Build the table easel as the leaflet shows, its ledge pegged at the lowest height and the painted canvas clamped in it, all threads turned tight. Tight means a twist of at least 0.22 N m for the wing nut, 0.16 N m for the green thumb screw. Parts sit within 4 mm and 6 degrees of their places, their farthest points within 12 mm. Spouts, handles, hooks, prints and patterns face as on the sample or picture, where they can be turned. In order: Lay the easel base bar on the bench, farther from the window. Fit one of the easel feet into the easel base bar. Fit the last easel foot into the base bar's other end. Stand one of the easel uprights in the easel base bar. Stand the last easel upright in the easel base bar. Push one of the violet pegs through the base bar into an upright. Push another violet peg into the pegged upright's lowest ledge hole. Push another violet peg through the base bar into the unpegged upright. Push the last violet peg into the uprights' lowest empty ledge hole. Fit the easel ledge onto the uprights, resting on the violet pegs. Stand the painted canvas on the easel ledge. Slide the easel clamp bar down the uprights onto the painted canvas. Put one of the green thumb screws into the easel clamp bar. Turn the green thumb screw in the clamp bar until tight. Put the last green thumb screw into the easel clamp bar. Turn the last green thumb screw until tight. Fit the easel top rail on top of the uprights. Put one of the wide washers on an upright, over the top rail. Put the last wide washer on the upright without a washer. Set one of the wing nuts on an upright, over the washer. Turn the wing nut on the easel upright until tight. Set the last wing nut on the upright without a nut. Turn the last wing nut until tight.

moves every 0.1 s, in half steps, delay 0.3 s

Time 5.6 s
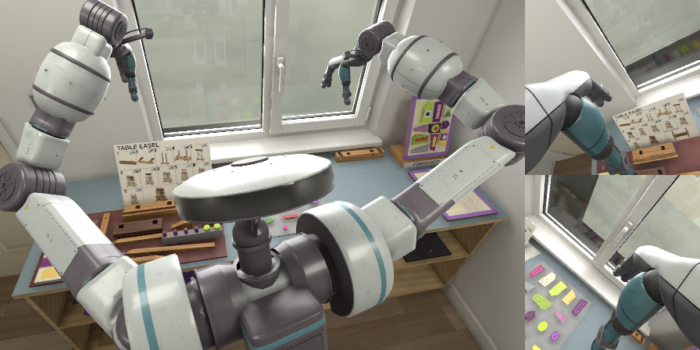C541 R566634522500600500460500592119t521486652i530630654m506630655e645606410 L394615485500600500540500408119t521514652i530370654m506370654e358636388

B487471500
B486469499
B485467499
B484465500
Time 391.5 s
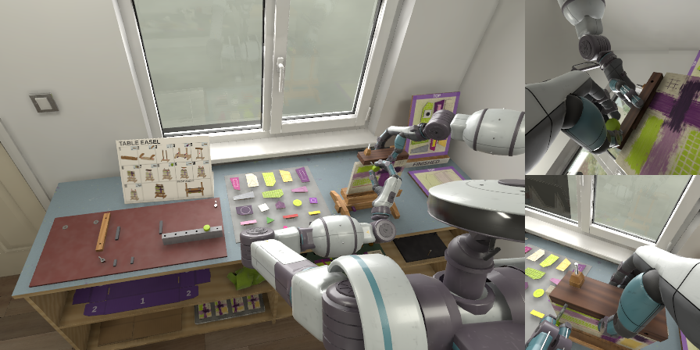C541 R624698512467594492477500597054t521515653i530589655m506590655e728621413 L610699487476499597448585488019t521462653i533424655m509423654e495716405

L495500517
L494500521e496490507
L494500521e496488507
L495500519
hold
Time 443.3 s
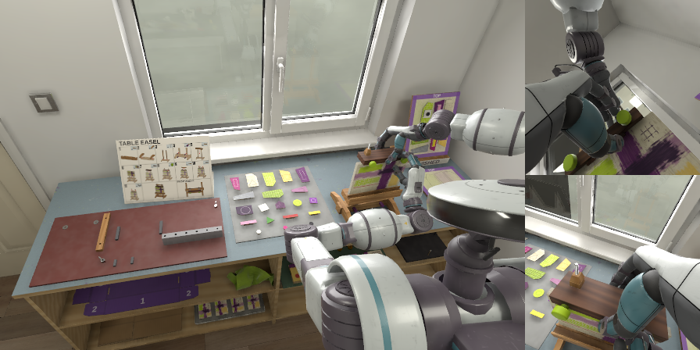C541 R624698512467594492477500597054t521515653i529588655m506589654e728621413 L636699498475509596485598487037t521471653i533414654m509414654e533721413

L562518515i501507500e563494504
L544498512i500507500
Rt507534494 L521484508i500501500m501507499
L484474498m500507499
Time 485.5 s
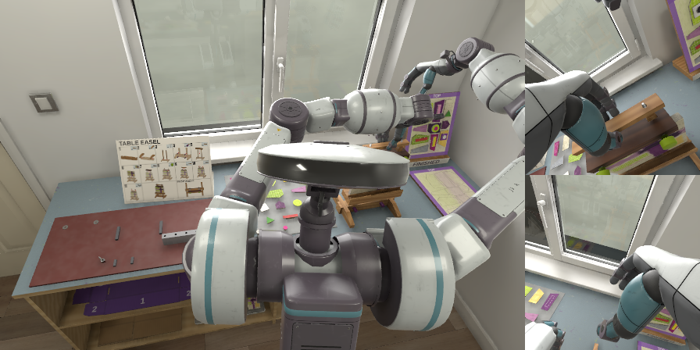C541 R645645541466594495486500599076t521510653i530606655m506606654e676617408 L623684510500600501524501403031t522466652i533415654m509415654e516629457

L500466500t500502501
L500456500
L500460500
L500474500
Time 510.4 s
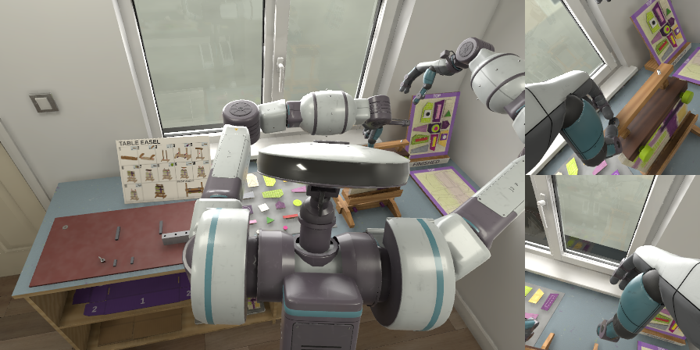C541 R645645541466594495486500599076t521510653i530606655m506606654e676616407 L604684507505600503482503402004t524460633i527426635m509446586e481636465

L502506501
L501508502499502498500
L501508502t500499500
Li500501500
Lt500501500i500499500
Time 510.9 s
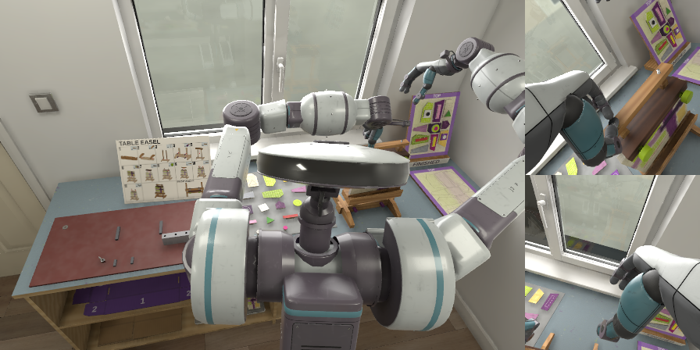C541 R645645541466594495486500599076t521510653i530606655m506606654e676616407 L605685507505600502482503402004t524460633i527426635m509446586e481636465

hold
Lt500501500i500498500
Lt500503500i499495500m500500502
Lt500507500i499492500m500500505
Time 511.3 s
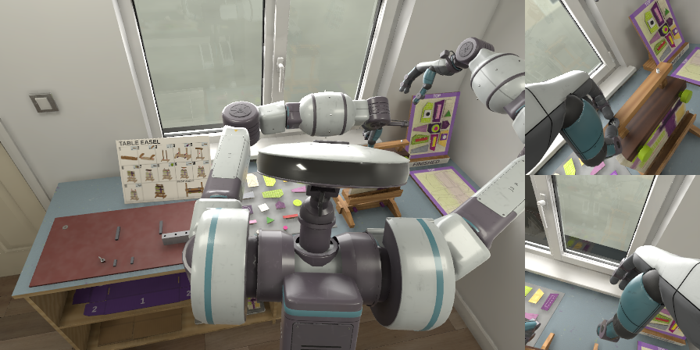C541 R645645541466594495486500599076t521510653i530606655m506606654e676616407 L605685507506600502481503402005t524461633i527426635m509446586e480638466

Li499492500m500500505
Lm500500504
Lm500500503
L500498500
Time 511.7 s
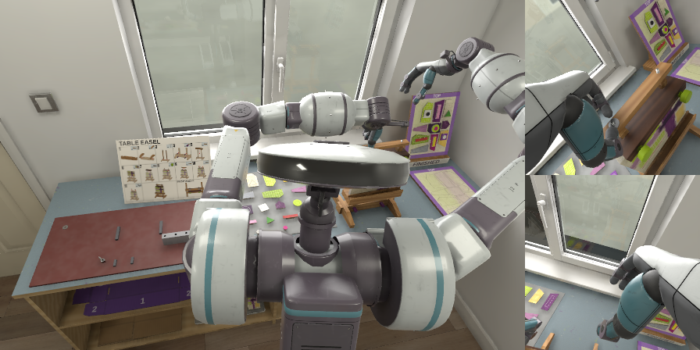C541 R645645541466594495486500599076t521510653i530606655m506606654e676616407 L605685507506600502481503402012t524465633i526420635m509446589e480638466

L500488500
L500476500
L500470500
L500472500
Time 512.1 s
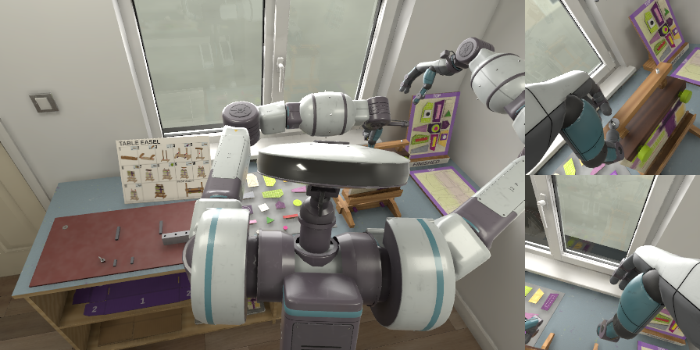C541 R645645541466594495486500599076t521510653i530606655m506606654e676616407 L605685507506600502481503402017t524468633i526416635m509446593e480637466

L500482500e502484499
hold
hold
hold
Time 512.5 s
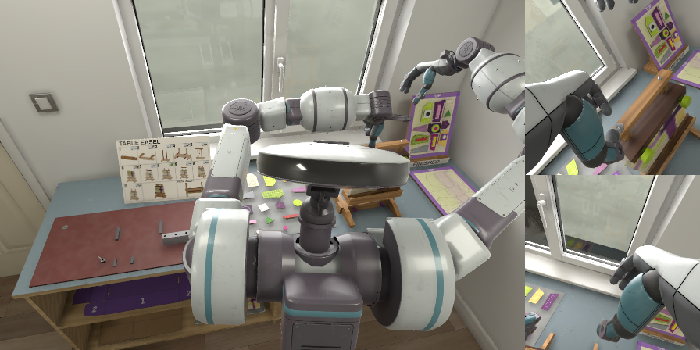C541 R645645541466594495486500599076t521510653i530606655m506606654e676616407 L605679507506600502481503402017t524468633i526416635m509446593e481634465

L496482499
L488464497
L458460493
L427474487e428484499
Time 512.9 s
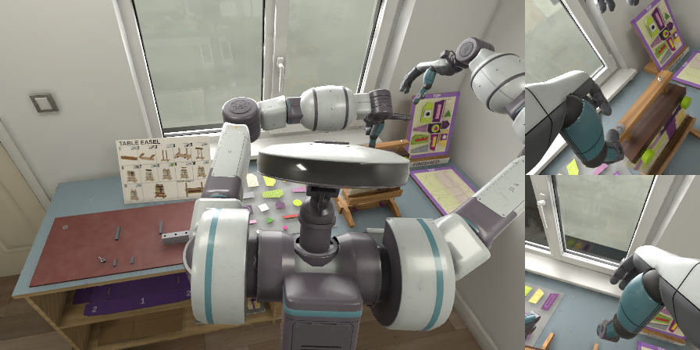C541 R645645541466594495486500599076t521510653i530606655m506606654e676617408 L605679507506600502481503402017t524468633i526416635m509446593e481634465

L405492483e409492499
L403506482e408502496
L422514483
L449510489
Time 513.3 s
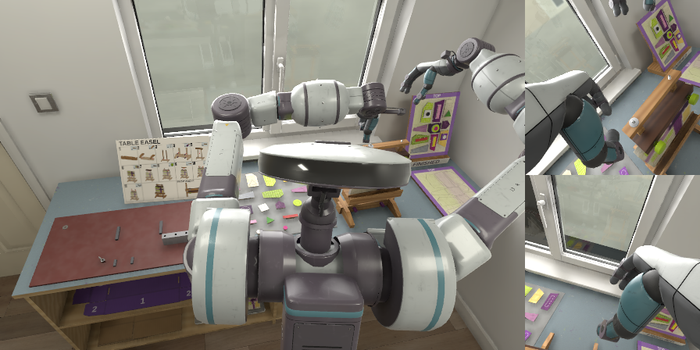C541 R645645541466594495486500599076t521510653i530606655m506606654e676617407 L595672505506600502481504402017t524468633i526416635m509446593e473631465

L477506494
hold
hold
hold
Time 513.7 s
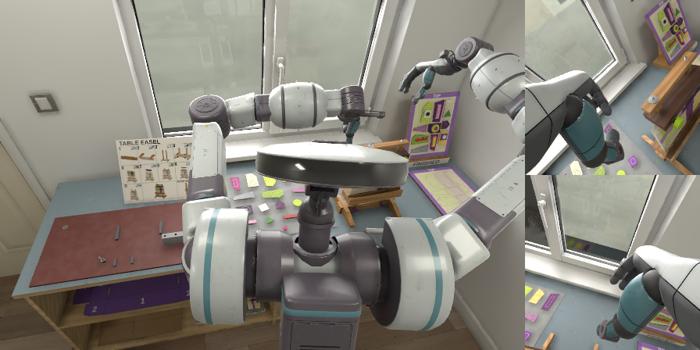C541 R644645541466594495486500599076t521510653i530606655m506606654e676616407 L580674502506600502481503402017t524468633i526416635m509446593e455632464

R498502499 L500502500
R497516503e505548512 L500514500e506548508
R499536504498500499500e510598523 L500534500498500501500e512606518
R503560505e511632530 L501558502e519650522
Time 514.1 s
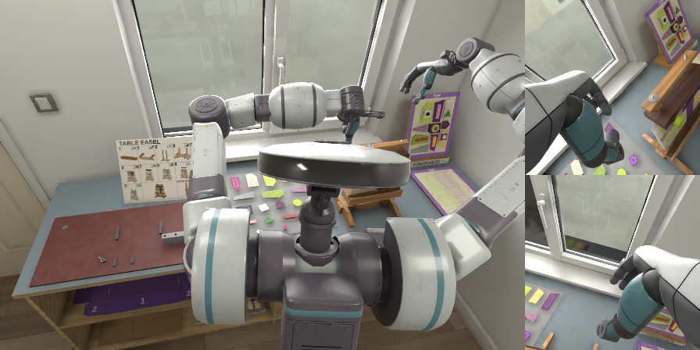C541 R645645541466594495486500599076t521510653i530606655m506606654e676616407 L580674502506600502481503402017t524468633i526416635m509446593e456632464

R505560505e508632525 L502560507e523654516
R503550503e504612522 L501550502e522632510
R499538498e499590518 L499540498e521606508
R497532495e497584518 L499536496e521596506
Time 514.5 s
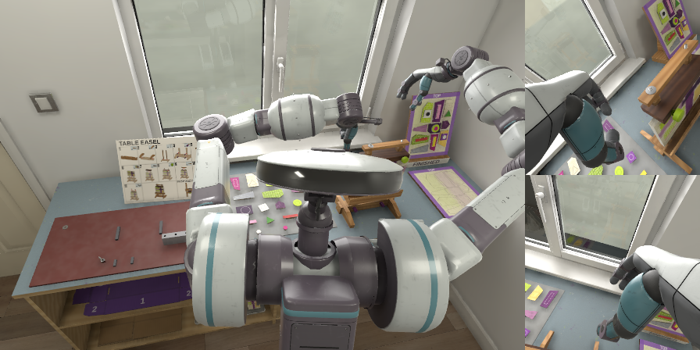C541 R645655542467594494487501599076t521510653i530606655m506606654e678640412 L580684503506600500481501402017t524468633i526416635m509446593e459658467

R497532497e497576518 L499534498e521586506
R500540500e495584519 L500540500e524596502
R499538502e492582521 L502538501e527594501
R500534500e489584524 L502536501e532596498
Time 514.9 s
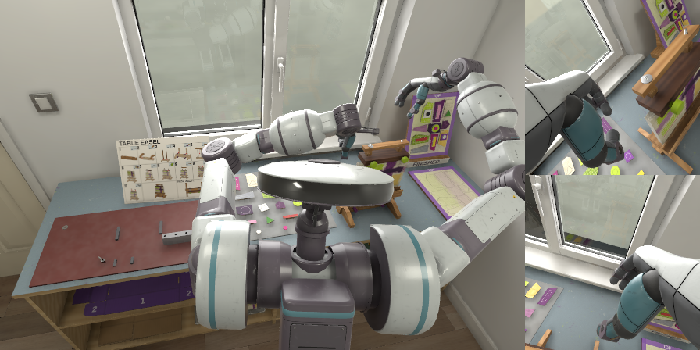C541 R645662541466594495487501599076t521510653i530606655m506606654e678654415 L580691502506600501481502402017t524468633i526416635m509446593e462675469

R501520498502500501500e486578527 L500524500502500501500e536590497
R499508496e483566526 Le541578494
Re487536517 L499500498
hold
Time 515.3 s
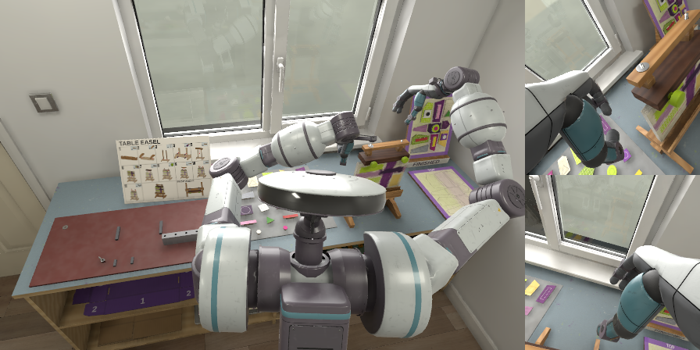C541 R645669541466594495487501599076t521510653i530606655m506606654e677671419 L580699503506600501481502402017t524468633i526416635m509446593e467694469

hold
hold
L481508503e475494502
R501502502 L457514507e439480502
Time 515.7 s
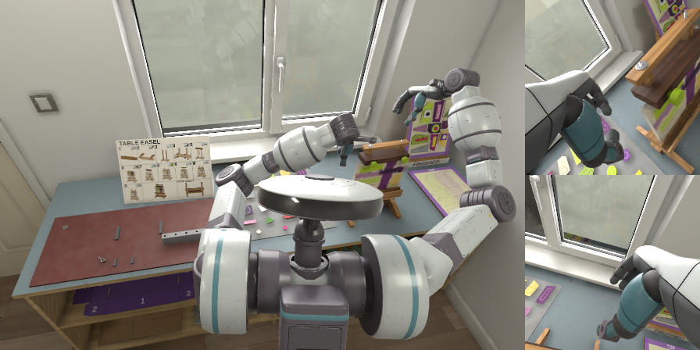C541 R645669541466594496487500599076t521510653i530606655m506606654e674679423 L580699502506600502481503402017t524468633i526416635m509446593e472704468

L425518511e394464501
L399520512500500500500e380480491
L376524514e374508477
L367528516e373528464
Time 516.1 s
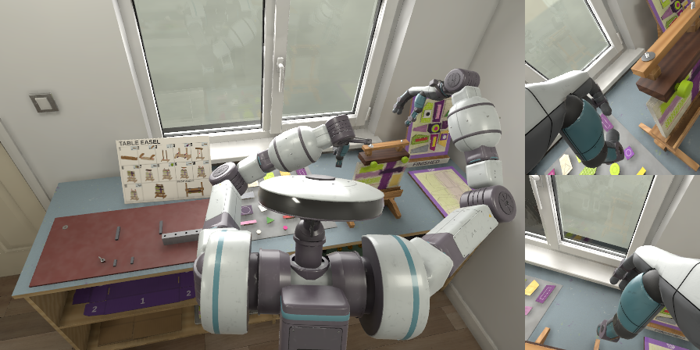C541 R645670541466594495487500599076t521510653i530606655m506606654e674679423 L572702504505600502481503402017t524468633i526416635m509446593e460700468

L363528517498502501500e373526456
L363524517e375522450
L363522517e378514445
L361520517e380512437
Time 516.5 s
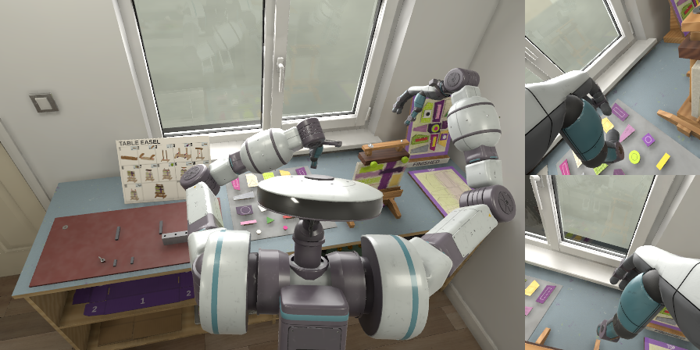C541 R645669541466594495487500599076t521510653i530606655m506606654e674679423 L546707507505600502480503402017t524468633i526416635m509446593e434703462

L361520517e386510430
L361518517e392506425
L363518515498502501500e395502420
L361518515e406510417
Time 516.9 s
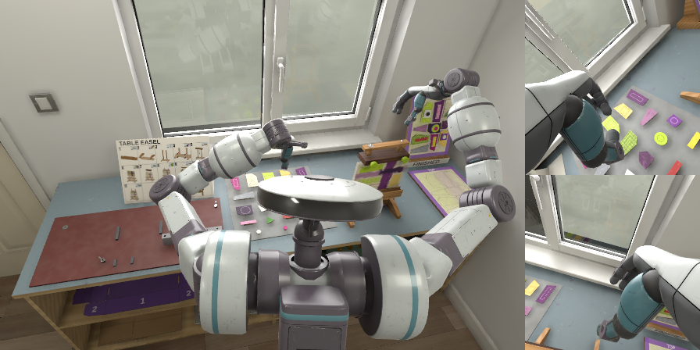C541 R645670541466594495487500599076t521510653i530606655m506606654e674679423 L521710510505600502480503402017t524468633i526416635m509446593e415706452

L361516515e415508415
L362518513
L363514511
L361516508
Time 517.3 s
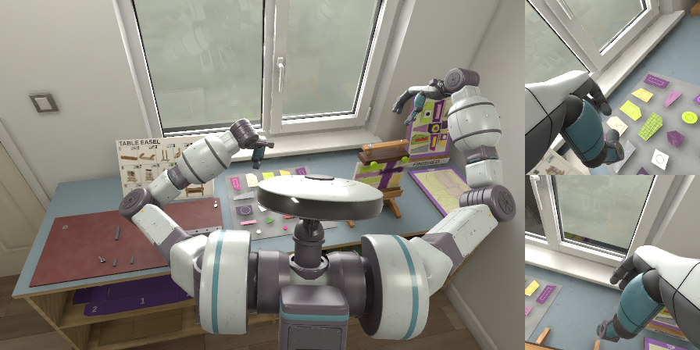C541 R645670541466594495487500599076t521510653i530606655m506606654e674679423 L488715513505600501479502402017t524468633i526416635m509446593e389708431

L361516508
L361516508e436470413
L362516506499502502500
L360516504
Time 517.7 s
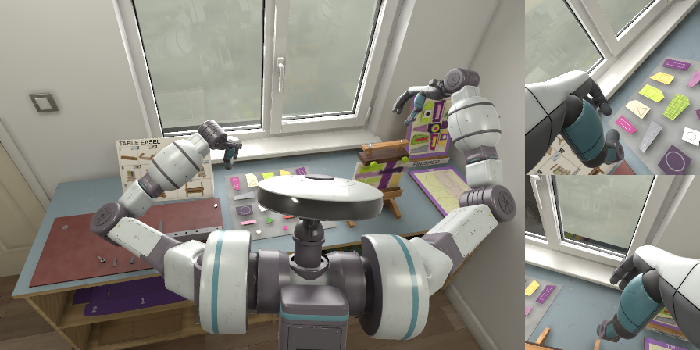C541 R645670541466594495487500599076t521510653i530606655m506606654e674679423 L459718515505600501479502402017t524468633i526416635m509446593e374705413

L361518500
L361518500
L362518498
L360520496
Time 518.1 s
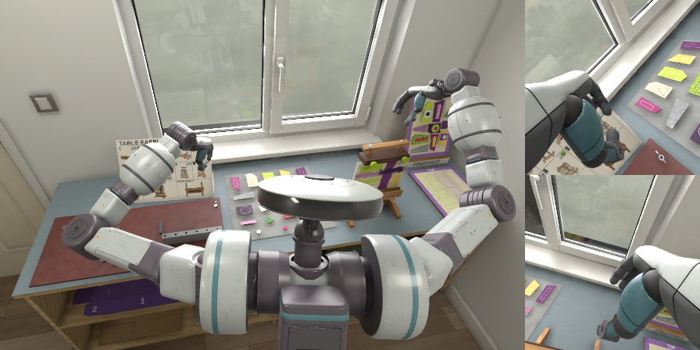C541 R645670541466594495487500599076t521510653i530606655m506606654e674679423 L430721516504600500478501402017t524468633i526416635m509446593e364698396

L361520494e476462442
L361522492
L362522488501500502500
L363524484
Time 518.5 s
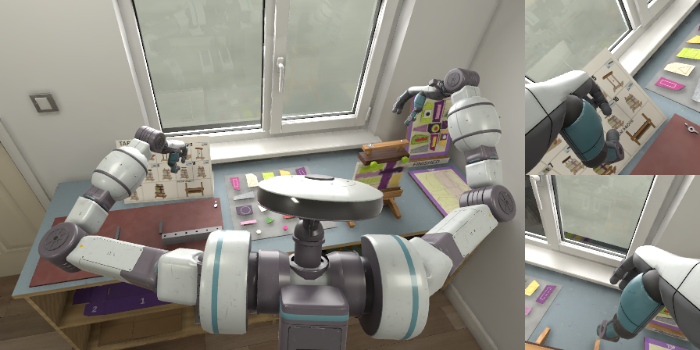C541 R645670541466594495487500599076t521510653i530606655m506606654e674679423 L405725516504600500478501402017t524468633i526416635m509446593e359694386

L364524482
L365526478499500502500
L366530475
L367532471
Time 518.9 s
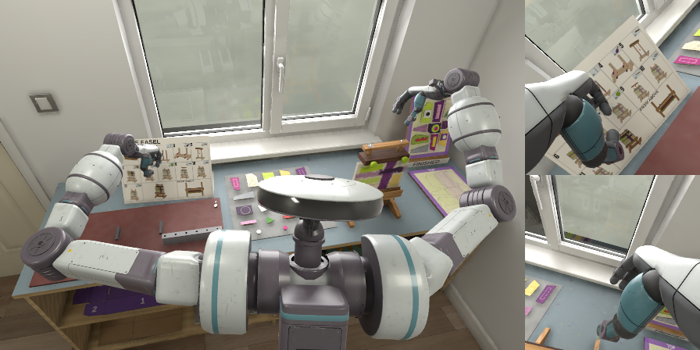C541 R645670541466594495487500599076t521510653i530606655m506606654e674679423 L377730513503600501478502403017t524468633i526416635m509446593e356687376

L368534467499500502500
L369536463
L373536458
L376540452499500502500
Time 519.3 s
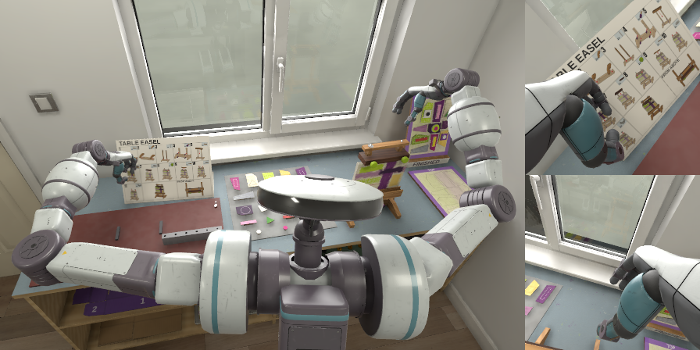C541 R645670541466594495487500599076t521510653i530606655m506606654e674679423 L349736507503600501478501403017t524468633i526416635m509446593e355684371

L378544445e499494498
L382546439501500504500e499502498
L387546435501500504500e501510496
L393554428e504518501
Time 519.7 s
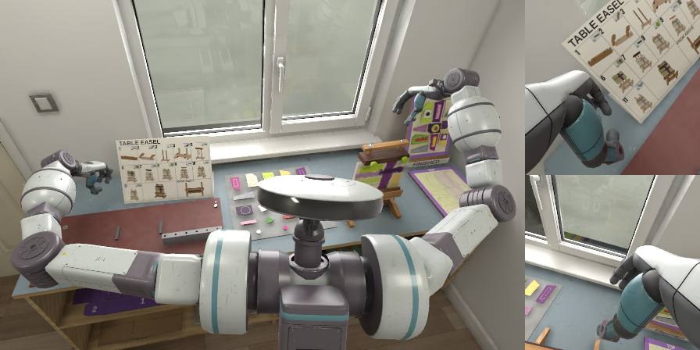C541 R645670541466594495487500599076t521510653i530606655m506606654e674679423 L322744498503600501477501403017t524468633i526416635m509446593e354684370

L398558423e502514509
L406560419e504520507
L423564425499500504500
L442566439
